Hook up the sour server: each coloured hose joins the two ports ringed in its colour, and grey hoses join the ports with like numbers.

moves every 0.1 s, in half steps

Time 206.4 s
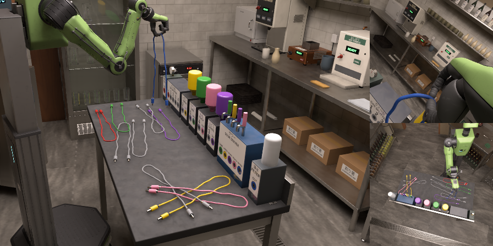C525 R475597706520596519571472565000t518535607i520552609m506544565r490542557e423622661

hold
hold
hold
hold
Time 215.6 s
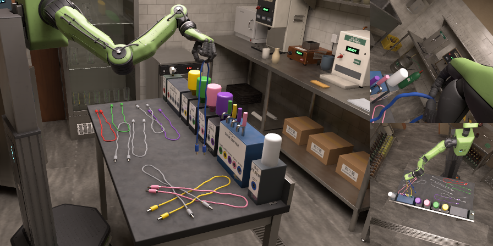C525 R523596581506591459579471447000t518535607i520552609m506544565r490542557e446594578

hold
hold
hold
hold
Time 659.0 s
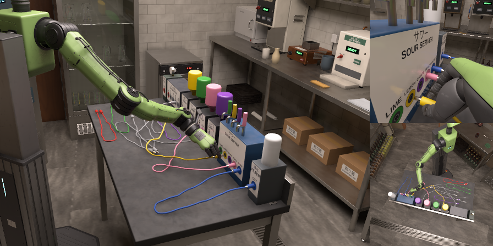C525 R542695583552585511545484412004t516533624i516559626m506545562r490543556e452627561

R508500506
R513500506502500501500
R512500503
R508498503
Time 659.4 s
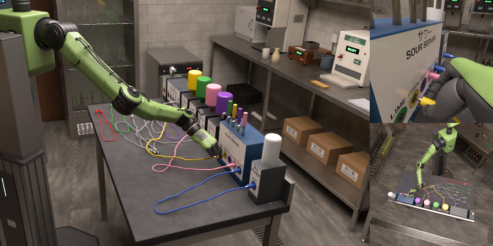C525 R544695584551585511544485412004t515533624i516558626m506545562r490543556e452628564

R505498503t502512497i502488496
Rt502514496i502485495
Rt503517495i503483494
Rt503519494i503482493
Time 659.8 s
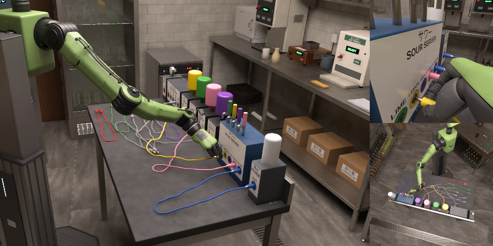C525 R544695584551585511544485412004t515533624i516558626m506545562r490543556e452628564

R503498502t504521492i504480491
R500498500t504522492i504479491
R496498499t503522492
R490498501t502521492
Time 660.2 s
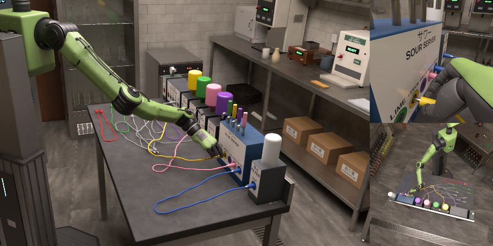C525 R544695584552585511544485412003t516533624i521558626m506545562r490543556e452628563

R487496501
hold
R497500501499500502500t505514495i497484493
Rt506508498i496490496
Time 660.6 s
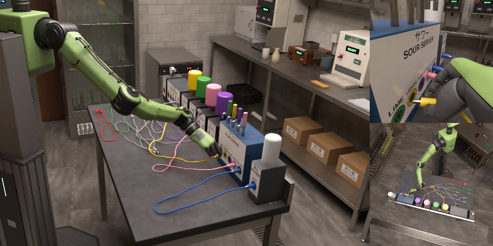C525 R542694584552585511544484412002t514534624i521558626m506545562r490543556e452628562

Ri497490496
Rt504511497i500491497
Rt501512496i500492497
hold
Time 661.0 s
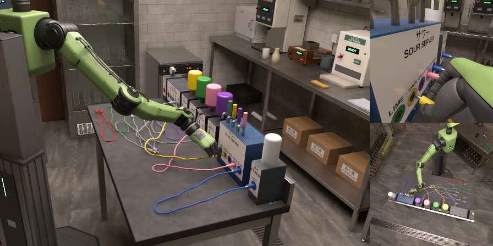C525 R542695584552585511544484412004t519532624i516558626m506545562r490543556e452628562

R497502501t499511497i501491497
R496504499
R498504499
R506500502502500501500
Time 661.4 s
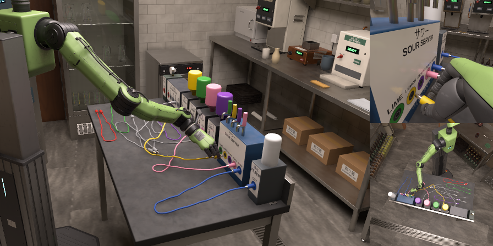C525 R542695584552585511544484412004t518533624i516559626m506545562r490543556e451628562

R513500506
R513500506503500499500t499509497i502489497
R508498506
R505498503t499511497i502488496
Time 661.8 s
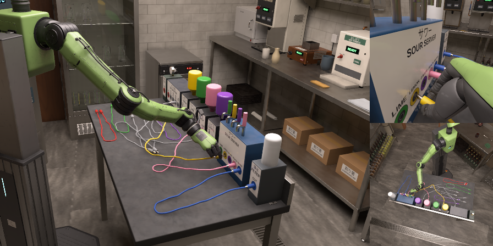C525 R544696585551585512544486411004t517533624i516559626m506545562r490543556e452629564

R505500503500498500500t500514495i502486495
R503500502t501517494i503484494
Rt500513496i502488496
R500498500
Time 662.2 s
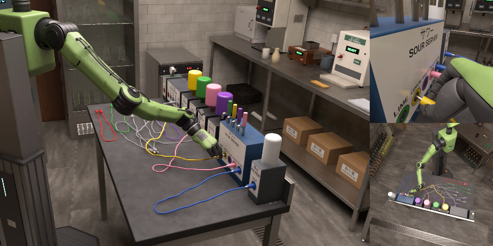C525 R544696585551585512545486412004t517533624i516558626m506545562r490543556e452628564

R503498502500502500500
R506498502502502501500
R508498503502502501500t501514496i502487495
R509498504502504501500t502516495i503484494
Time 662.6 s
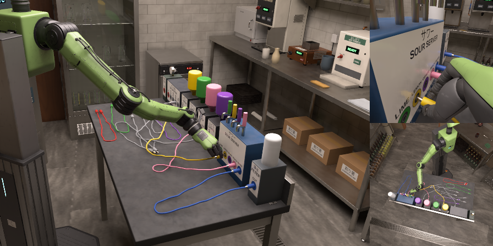C525 R545695585551585512544486411004t515533624i516558626m506545562r490543556e452629566

R511498505t503519493i503481492
R513498506503502499500t504522492i504479491
R513498506503500499500t506525490i505476489
R513498509t507527489i505474488
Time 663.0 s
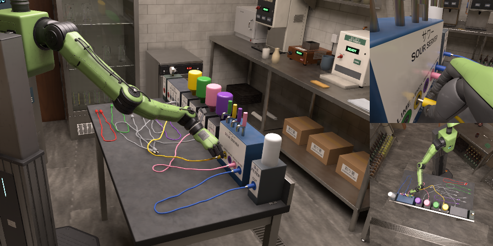C525 R546695585551585511541487410003t512533624i516558625m506545562r490543556e453629568

R512498511
Rt508527489
R512500508503498499500t509527489
hold
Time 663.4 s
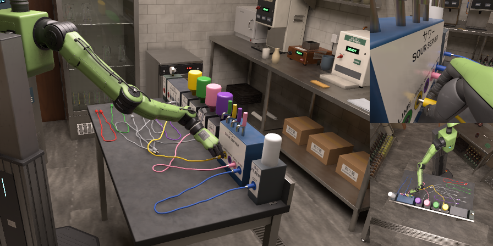C525 R546695585551585512541488410002t512534623i516558625m506545562r490543556e453629568

R511498509
R512498511t510531486i506469484
R514496512t511532485i507468483
R516496513t507532485i507466481
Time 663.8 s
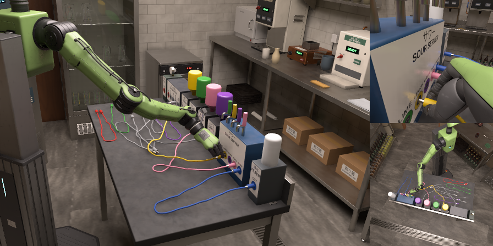C525 R546695585551585512541488410002t512534623i516558626m506545562r490543556e453629569

hold
hold
hold
R506500509t506529487i506469484
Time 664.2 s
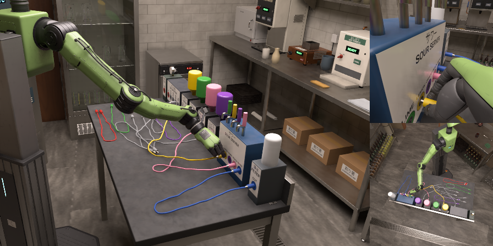C525 R547695586551585512541488410002t512534623i516558626m506545562r490543556e453629569

R502500508t503514496i503485495
R500500507500498500500t500499500i500501500
R497498505t500498500i500501500
R485500497497490498500t500497500i499502499
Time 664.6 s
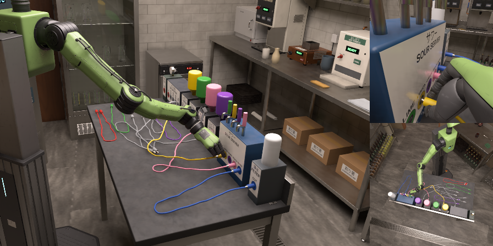C525 R547695586551585512542487410006t512533623i516562626m506545562r490543556e453629568

R470502487495482497500t500496500i500502499
R468502483495480497500t501496500i499504499m500500502r500499503
R475502483496482499500t502497501m500499507r500498506
R487504491497488501500t502498501m500499505r500497507
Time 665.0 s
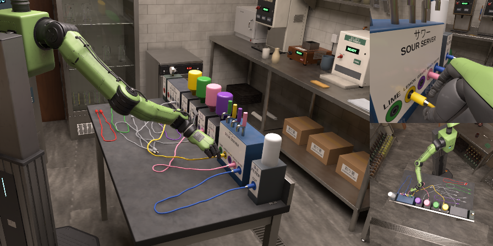C525 R541695583551585516554483418012t513528624i515566625m506544567r490541560e451625557

Rt502499501m500499507r500499506
Ri500499500m500500505r500500504
R501502503m500500505r500500503
R499500502
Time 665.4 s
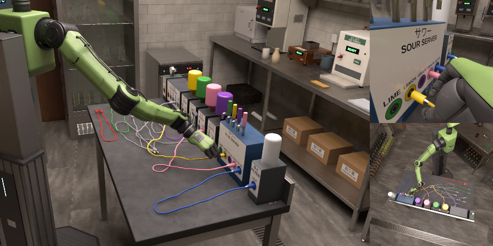C525 R541695583550585516555483418012t515528625i515566625m506543573r490540566e451625556

Rt500505500i500496500m500500502
Rt501506500i501495500
Rt501506500i501495500
Rt500505500i500495500
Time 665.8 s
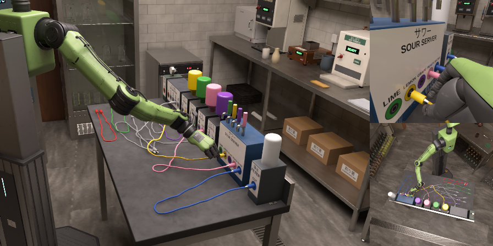C525 R541695583550585516555483418003t515534625i516561625m506543574r490540566e451625556

Rt500505500i500495500
Rt500505500i501495500
Rt500506500i501495500
Rt500507499i500499500
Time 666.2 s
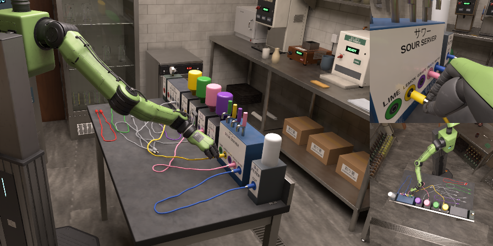C525 R540695583551585516555483418000t515537626i516557626m506544574r490540566e451625556

Rt501509497i501492497
Rt502520493i503481493m500500497r500501498
Rt503528487i505472487r500500497
Rt504531486i506469486m500500497r500500497
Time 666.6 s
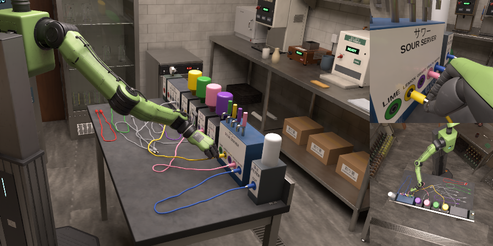C525 R540695583551585516555483418000t514539625i516557626m506544572r490540564e451625556

Rt505533484i507467483m500500497r500500497
R502500501m500500497r500500497
R503500502m500500497r500500497
R503498502t505534484m500500497r500501497
R507498504m500500497r500501497
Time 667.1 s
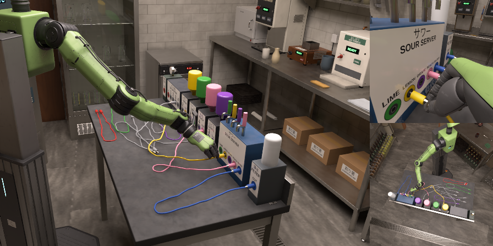C525 R541695583551585516554483418000t514538625i516556626m507544567r490541559e451625556

R512498508m500500497r500501497
R517496511m500500497r500501498
R523496515503498499500
R528496519504498501500m500501498r500501499
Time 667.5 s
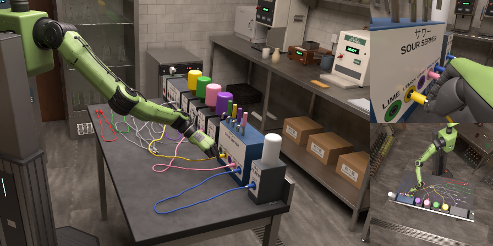C525 R541695583550585515554483418000t514538625i516556626m507544564r490542556e451626558

R530494520503498499500
R531492518
R530492520
R530492520
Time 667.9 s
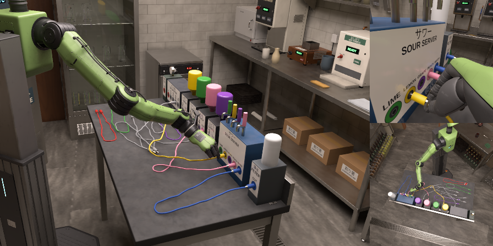C525 R542695583550586514553483417000t514538625i516556626m507545563r490543556e451627560

hold
hold
R527490525t508545473i510457472
R526488529t508548469i511454468
Rt508548468i511454466
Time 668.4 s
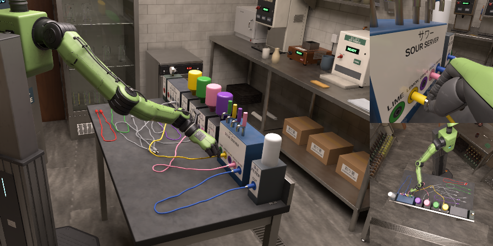C525 R542695584550585515553483417000t514539625i516556626m507545563r490543556e452627560

R519494518
hold
R521494516
hold
hold
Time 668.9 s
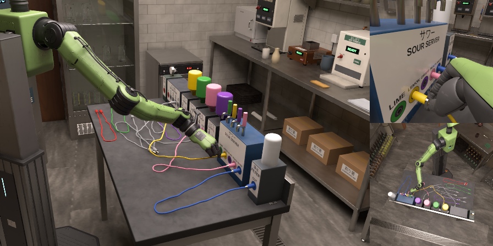C525 R542695585550585515553483417000t514541624i516558626m507545563r490543556e452627560

R515496510t507542474i510456472m500500501r500500501
R511500505t504521489i505475488m500500502r500499504
R504500501501496498500t501494499i500501498m500500506r500499505
R498498499t501485500i499511499m500499506r500497507
